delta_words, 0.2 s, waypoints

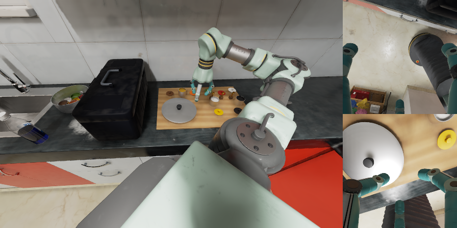R 143 377 479, -1 100 0, 64 0 -76, 60, tips 0 -28 147, 37 21 147, -38 21 147. L -498 111 110, 0 100 0, 67 0 74, 142, tips 0 82 147, 71 -41 147, -71 -41 147. Base. Head -48 48. Camera 547, 0 75 67, 100 0 0

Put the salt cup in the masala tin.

R right 62 down 26 away 38 ccw 1 close 1i500500500m500500500 L right 0 tipaway 0 B499500500
